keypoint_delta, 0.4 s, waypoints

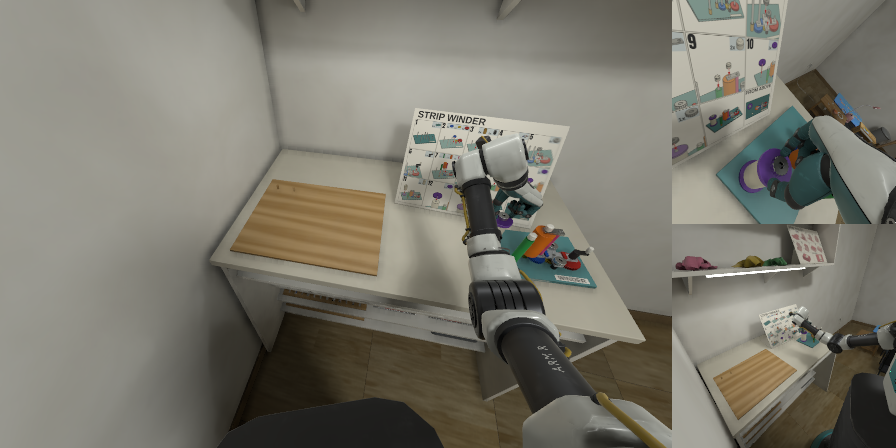R 450 484 497, 0 100 0, 99 0 12, 19, tips 16 23 124, 15 71 125, 6 44 68, -10 41 61, -22 40 55. Base. Head -8 43. Camera 598, 0 72 69, 100 -1 0

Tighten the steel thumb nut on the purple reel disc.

R501500500505500497495500502t499501500i500499500m500499505r500500503l500500503 B500500500
